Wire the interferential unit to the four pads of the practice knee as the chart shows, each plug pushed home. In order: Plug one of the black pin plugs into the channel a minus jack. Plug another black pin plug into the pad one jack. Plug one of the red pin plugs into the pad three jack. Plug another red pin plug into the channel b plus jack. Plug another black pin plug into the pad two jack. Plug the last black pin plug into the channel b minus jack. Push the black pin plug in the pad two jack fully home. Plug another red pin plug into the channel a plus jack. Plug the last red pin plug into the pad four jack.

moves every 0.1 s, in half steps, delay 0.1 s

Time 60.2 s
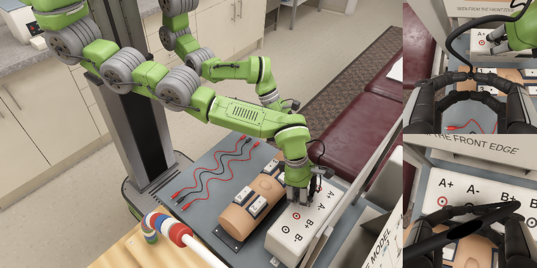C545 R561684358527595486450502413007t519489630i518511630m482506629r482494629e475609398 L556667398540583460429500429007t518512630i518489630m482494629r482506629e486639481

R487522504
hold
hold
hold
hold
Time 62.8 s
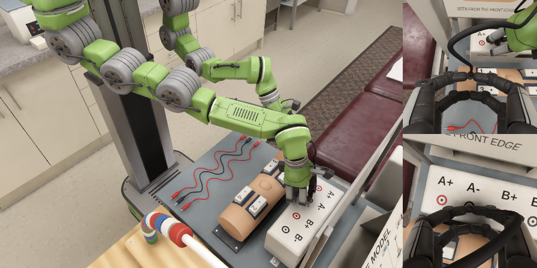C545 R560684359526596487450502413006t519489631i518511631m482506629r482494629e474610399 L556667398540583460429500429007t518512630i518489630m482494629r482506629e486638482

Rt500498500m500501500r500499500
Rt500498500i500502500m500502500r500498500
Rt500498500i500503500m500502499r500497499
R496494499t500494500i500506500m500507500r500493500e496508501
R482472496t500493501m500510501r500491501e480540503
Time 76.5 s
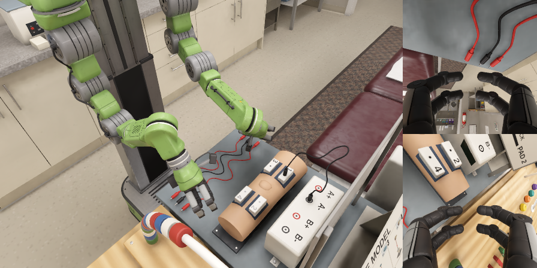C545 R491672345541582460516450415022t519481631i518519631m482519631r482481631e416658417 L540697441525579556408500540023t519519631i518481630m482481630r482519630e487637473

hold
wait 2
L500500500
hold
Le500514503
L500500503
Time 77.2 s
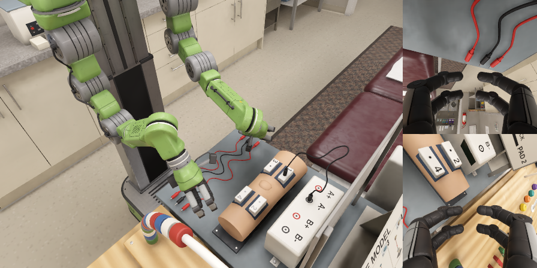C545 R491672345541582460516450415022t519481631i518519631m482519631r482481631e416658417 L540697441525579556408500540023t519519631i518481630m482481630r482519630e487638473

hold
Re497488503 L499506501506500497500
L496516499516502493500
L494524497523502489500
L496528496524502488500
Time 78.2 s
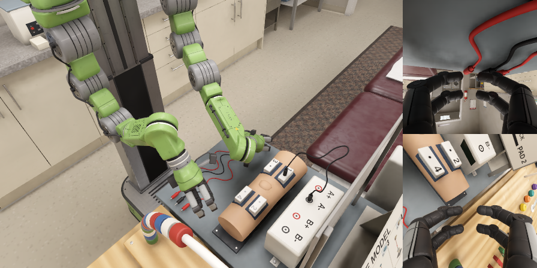C545 R491672344541582460516450415022t519481631i518519631m482519631r482481631e416656418 L540706440533557575409500541023t519519631i518481630m482481630r482519630e490639458

L500508503501500499500
Lt500499500
L500504506
Lt500494500i500505500m500504500r500495500
hold
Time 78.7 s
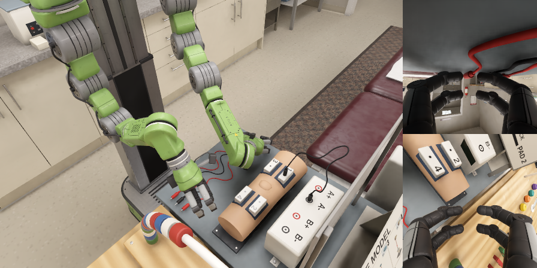C545 R490672344541582460516450415022t519481631i518519631m482519631r482481631e416656418 L540707440534554577409500541022t518519630i518481630m482481630r482519630e491639456

Lm500504500
Lt500497500i500505500m500505500r500495500
Li500505500r500495500
Lt500503500i500499500m500504500r500495500
Lm500505500r500495500
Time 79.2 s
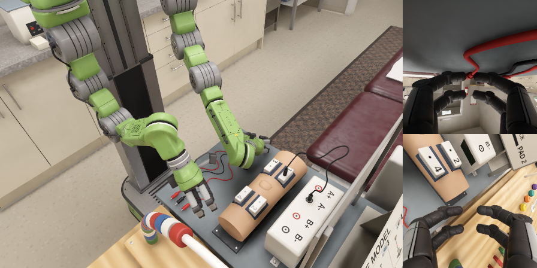C545 R491672344541582460516450415022t519481631i518519631m482519631r482481631e416656418 L540708440535554576409500541010t518513630i518487630m482487630r482512630e490639456

Li500498500r500495500
Lt500501501m500505500r500495500
Lm500505500
Lt500499501i500500501m500501500r500499500
Lt500495499i500506498m500506496r500494496
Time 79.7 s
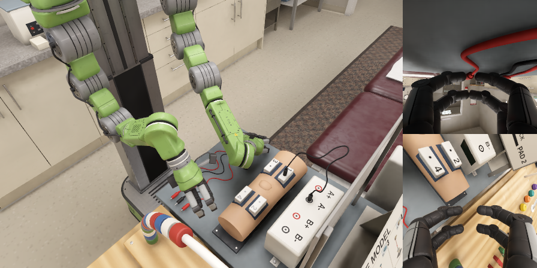C545 R491672345541582460516450415022t519481631i518519631m482519631r482481631e416656418 L540708440535554576409500541013t518515630i518486630m482492631r482506631e490639456

Lt500491496i500512494m500511492r500488492
Lt500489494i500515491m500515490r500484489
Lt500491495i500514492
Lt500492496
Li500515492
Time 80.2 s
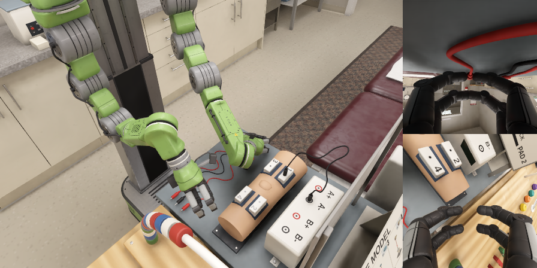C545 R491672344541582460516450415022t519481631i518519631m482519631r482481631e416656418 L540708440535554576409500541007t518511629i518488630m482494629r482504629e490639456

hold
hold
R486502517506500514500 L501480504486504508500
R471506531510500527500 L503462503473508515500
R461508541511498537500 L504458501466510522500
R461510543511498540500 L504468501464512524500
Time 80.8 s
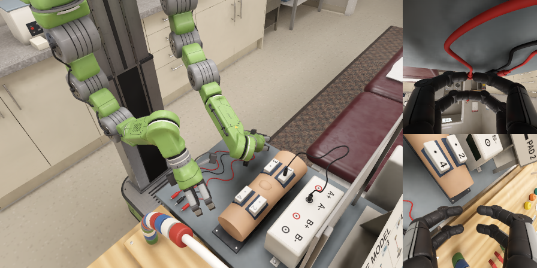C545 R487673348531588463522456413022t519481631i518519631m482519631r482481631e417654417 L540703440533566567411499545007t518511629i518489630m482494629r482504630e488639467

R461512541511498543500 L507476499463514525500
R463518539512500544500 L506482497463516525500
R463522536512500544500 L507484496463516525500
R464522535511500543500 L506488497463516525500e497512542
R467524535508500543500 L506490497463516525500
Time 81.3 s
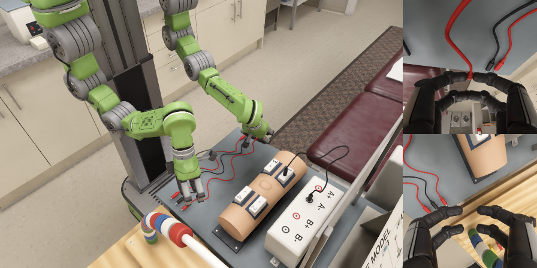C545 R477678358500596472535474410022t519481631i518519631m482519631r482481631e421650417 L541699439523589540417496556007t518511629i518489630m482494629r482504630e485640479

R469530534507500544500 L506492497463516525500
R471538531505500542500 L509494497463518525500
R474544528502500542500 L507496496467516524500
R481550521500500540500 L504498499479510515500t500494497i500513491m500512493r500487492
R487552515498502535500 Lt500497500i500508495m500508497r500492496
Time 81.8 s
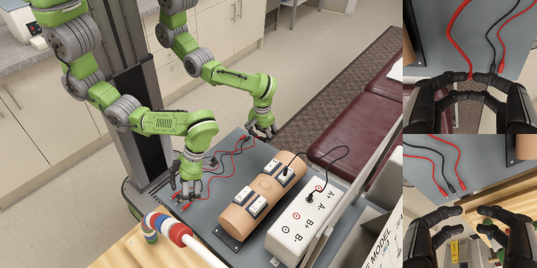C545 R468687366464590477541493409022t519481631i518519631m482519631r482481631e425644418 L543698437505600506428499569007t518511629i518489630m482494629r482504630e485642487

R494548508497502528500 L499498501t500498500i500507496m500506498r500493497
R497538503496500518500 Lm500507497
R499520501497498508500
hold
R499498501499500499500
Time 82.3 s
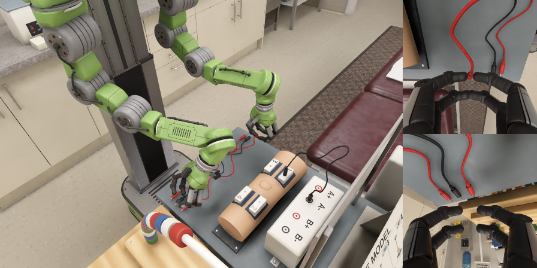C545 R466697368444579475541500409022t519481631i518519631m482519631r482481631e432645417 L543698436503600502429500570007t518512630i518489630m482493630r482505631e485642488

hold
R499502501499500501500
R501510501496500510500
R504520504491502520500e535490493
R504526504488502525500e547484491
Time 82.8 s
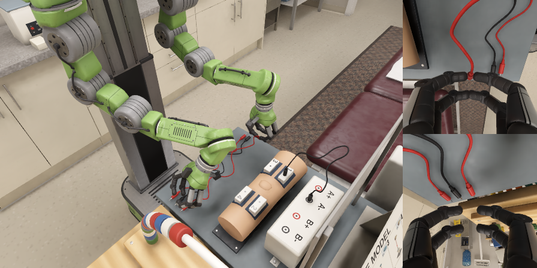C545 R466698368442577474541500409022t519481631i518519631m482519631r482481631e433645417 L543697436503600502429500570007t518512630i518489630m482493630r482505631e485642488

R504528504488502525500e550484491
R503530503490500524500e552488491
R501530501490500521500e551486489
R500526500493500515500e541488491
R497520500494500508500
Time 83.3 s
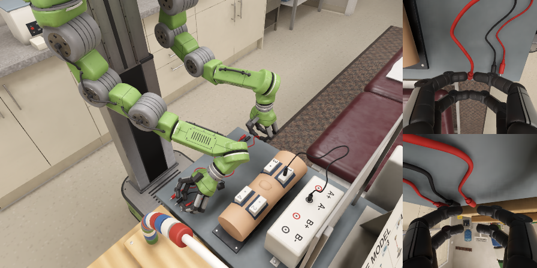C545 R467706368425557468540500408022t519481631i518519631m482519631r482481631e448640414 L543698436503600502429500570007t518512630i518489630m482493630r482505631e485642488

R497510500
hold
Rt500505501i500494500m500495500r500505500
hold
Rt500505500m500495500r500505500
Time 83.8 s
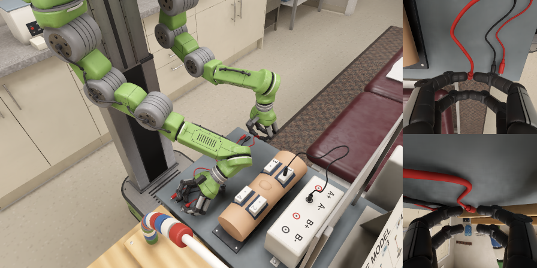C545 R467707368423555467540500408021t519482631i518519631m482518631r482482631e450640413 L543697437503600502429500570007t518512630i518489630m482493630r482505631e485642488

Rt500504500i500494500m500495500r500505500
Ri500494500m500495500r500505500
Rt500498500i500499499m500495500r500505500
Rm500495500r500505500
Rm500495500r500505500
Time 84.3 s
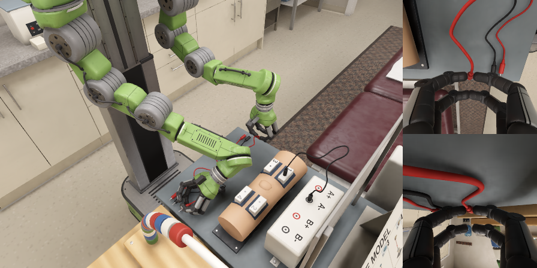C545 R467708368423555467540500408009t519487631i518512632m482510631r482489631e450640413 L543698436503600502429500570007t518512630i518489630m482493630r482505631e485642488

R496502501m500495500r500505500
Rt500504499i500494498m500495497r500505497
Rt500508497i500488494m500491493r500509493
Rt500510495i500484491m500487489r500513489
Rr500512491
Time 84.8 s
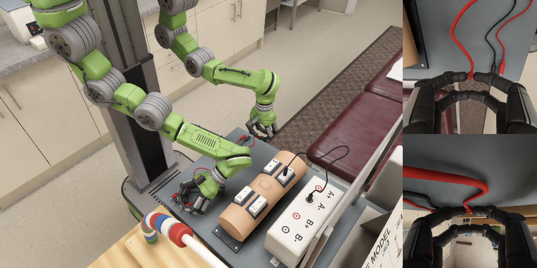C545 R467708368423555467540500408007t519488629i518511630m482506630r482494630e449640414 L543697436503600502429500570007t518512630i518489630m482493630r482505631e485642488

Rt500509495i500484491m500486491r500514491
hold
hold
hold
hold
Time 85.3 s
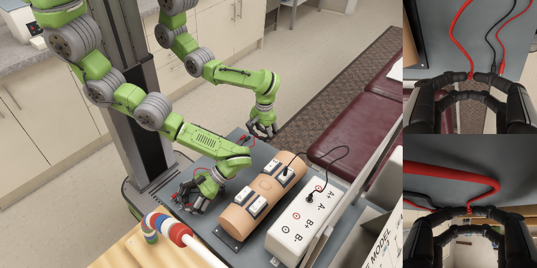C545 R467708368423555466540499408007t519488629i518511630m482506630r482494630e449640414 L543697436503600502429500570007t518512630i518489630m482493630r482505631e485642488

hold
hold
R500472500503500486500 L499480493492486494500
R501444499505502470500e445480512 L499460484482470490500e493500507
R506428497502504459500 L496448482477462488500
R509430497499504453500 L493448479477460488500
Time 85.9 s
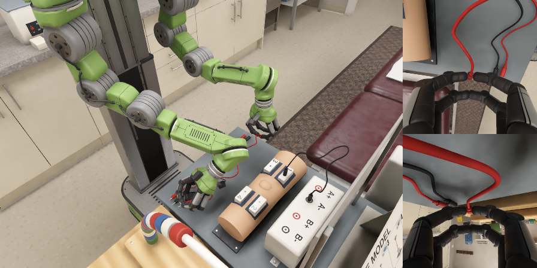C545 R468701368432566468539496408006t519488629i518511631m482506630r482494630e443639415 L543692434507600495420509559007t518512630i518489630m482493630r482505631e484642489

R513436496499504450500 L496454476477460491500t500495498i500508495m500508496r500491495
R516442493498506449500 L497454472476460493500t500494497i500510493m500510494r500490493
R517448492496506450500 L497456469475460494500i500511493m500511493r500488492
R517452495495506452500t500508496i500486491m500488493r500512493 L496458467476460496500t500493496i500513492m500513492r500487491
R518452496495506452500t500505498i500491494m500493496r500507496 L496460465476460498500t500492495i500514490m500514491r500486490
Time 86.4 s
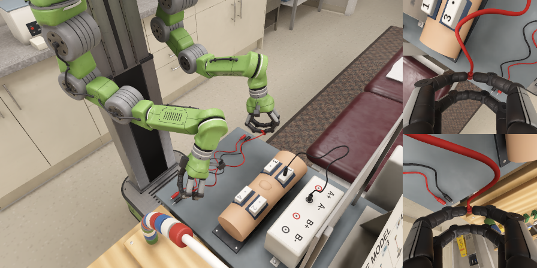C545 R473686366467589468529478407006t519488629i518511631m482506630r482494630e426637420 L543680426519596479406524523007t518511630i518489630m482494630r482504630e479641493

R521454493495508449500t500504499i500492495m500494497r500506497e453498515 L493464465475462500500i500515490r500485490e497500500
R527456490496510450500 L493468462473462501500t500491496i500516490m500515491r500484490
R534458489498512452500 L492470457472462505500
R545460486499514450500 L493474453472462508500
R555462482502516451500i500491495m500493496 L492476452470464510500
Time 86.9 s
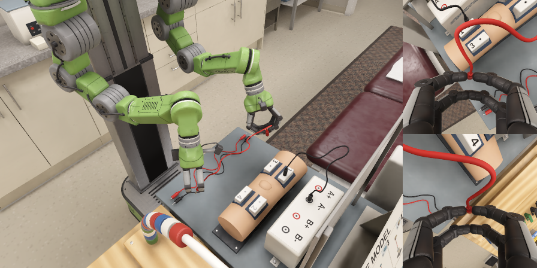C545 R482675364505594466507466406007t519488630i518511631m482506630r482494630e416637423 L542671415527590465404522483006t518511630i518489630m482494630r482504630e478640493

R565466478505520453500t500506497i500490494m500492495r500508495 L491480450470466510500
R578472474508524456500t500507497i500488493m500490494r500510494 L489484449470468512500
R589478471512526461500t500508496i500487492m500489493r500511493 L491490453473472512500
R598482468516528465500t500508495i500485490m500488492r500512492 L492494460477478511500
R602486467519528468500t500509495i500484489m500486491r500514491 L495496477487488507500
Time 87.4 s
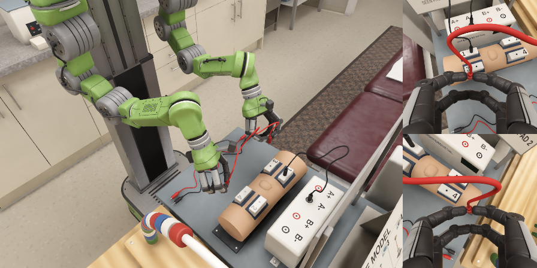C545 R503667357534589468476476406006t519488630i518511631m482506630r482494630e420637419 L540667402530583452412504452006t518511630i518489631m482494630r482504630e478640491

R604488466519526470500 Lt500494497i500512492m500511494r500489493
R604490469514524475500 Lt500497499i500508495m500508497r500492496
R604494469512520477500
R604500471509514483500 Lm500508496
R599508473504508490500e543486478 Le499490501
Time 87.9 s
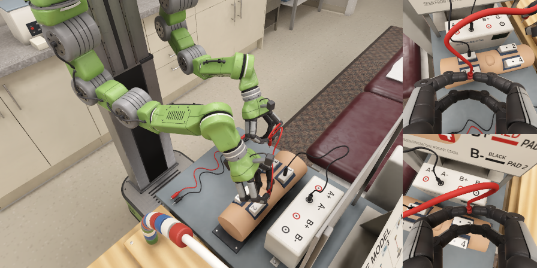C545 R531665348547584472453497412006t519488630i518511631m482506630r482494630e437631408 L539667400530582450414500449007t518511631i518489631m482493631r482504631e478640491

R586524482 L499498501499500501500
R568540492 L499498501
R545544503
R524540507
R510524507t500510494i500483490m500485491r500515491
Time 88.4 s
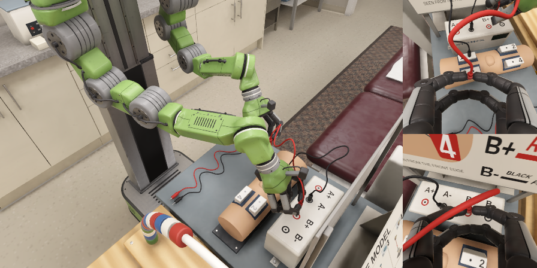C545 R549673344548583472451500413006t519488630i518511631m482506630r482494630e452626401 L540667400529581450414500449007t518511631i518489631m482493631r482504631e478639491

hold
Rt500507496i500488493m500490494r500511494
Rt500505498i500491496m500493496r500507496
hold
R499500501501500499500
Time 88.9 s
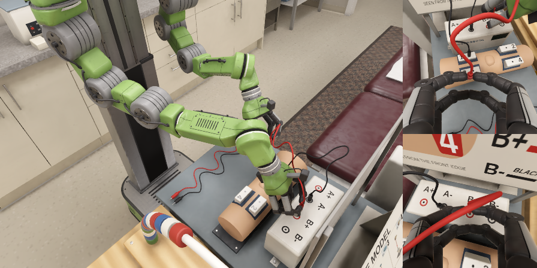C545 R550675345549583472451500413006t519488630i518511631m482506630r482494630e453627402 L539667400529581450414500449007t518511631i518489631m482493631r482504631e478639491

R494508503503500500500i500491495
R491518503504500501500
R493520501503500500500
R496516501
R497512500
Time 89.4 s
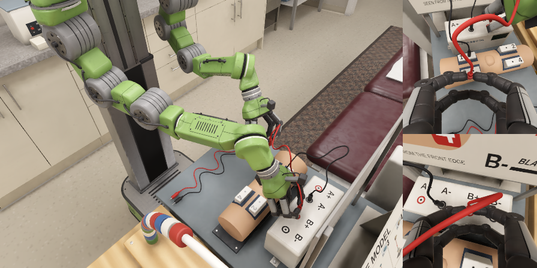C545 R550679345549583474451502413007t519488630i518511632m482506630r482494630e453627401 L539667400529581450414500449007t518511631i518489631m482493631r482504631e478639491

R499510501
R499508501
R497508503
R497506500
R496508501501500501500
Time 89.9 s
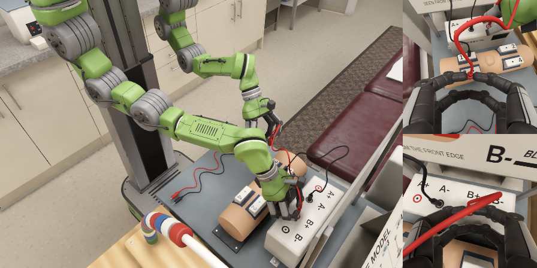C545 R550682345549583474451502413006t519488630i518511631m482506630r482494630e452628401 L539667400529581450414500449007t518511631i518489631m482493631r482504631e478639491

R496506501506500509500t500506497i500490494m500492495r500508495
R497504503510500516500t500507496i500489493m500490494r500510494
R499502501512500524500t499508496i500487492m500489493r500511493
R497500503515500530500t499507497i500488494m500491495r500510495
R494498503517500531500t500508496i500487493m500489493r500511493e560432467 Le501498499
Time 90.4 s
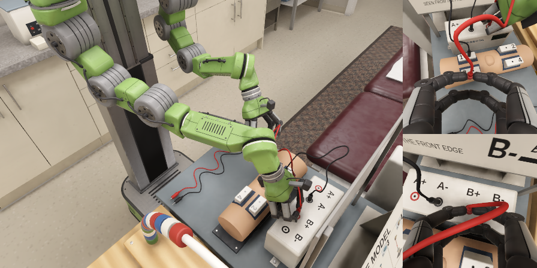C545 R549682345538590480450501413006t519489630i518511631m482505630r482494630e457622398 L539667400529581450414500449007t518511631i518489631m482493631r482504631e478639491

R494494503515500527500t500505498i500491496m500493496r500507496
R494496503508500517500
R494496503
R494498503501500501500i500491495
Rt500506497i500489494m500491495r500509495
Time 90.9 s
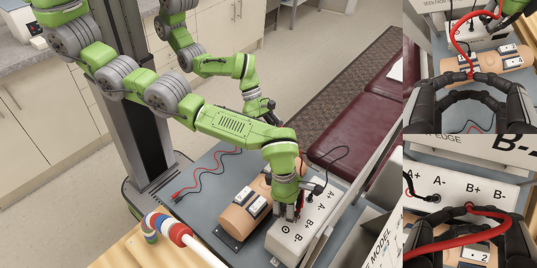C545 R548682346523597488450501413006t518489630i518511631m482506630r482494630e468609393 L540667400529581450414500449007t518511631i518489631m482493631r482504631e478639491

Rt500505498i500491495m500493496r500507496
hold
Rt500507496i500488493m500490494r500510494
R499500501497500497500t500511494i500483489m500485490r500515490e493518504
R499502501497500494500t500511493i500482488m500484489r500516489e489532506 Le503500497
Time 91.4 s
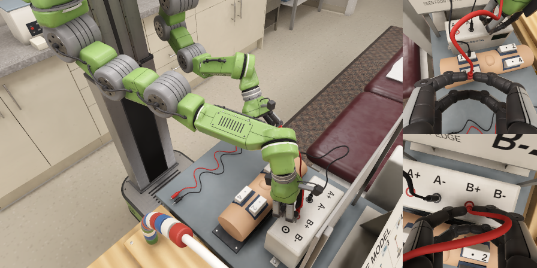C545 R548682346523597488450501413006t518489630i518511631m482506630r482494630e468609392 L539667400529581450414500449007t518511631i518489631m482493631r482504631e478639491

R496504501t500509495i500485491m500487492r500513492e491528503 Le501498499
R496508501t500511494i500483490m500485490r500515490
R496512501t500512493i500480488m500483488r500517488
R494516503t500514491i500478485m500480485r500520485
R494518503t500515490i500476483m500478483r500522483
